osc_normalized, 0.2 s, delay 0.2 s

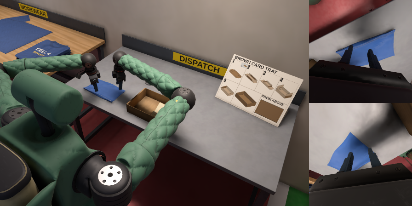R 742 302 86, 0 13 -99, -57 -82 -10, 44. L 640 412 87, 11 3 -99, 56 82 9, 44. Base. Camera -215 -585 1054, 64 41 -65, 55 -83 2

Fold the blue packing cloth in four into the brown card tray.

[0.061, 0.013, -0.025, -0.018, 0.020, 0.184, 0.20, 0.027, -0.095, -0.025, -0.022, 0.003, 0.184, 0.20, 0.000, 0.000, 0.000]
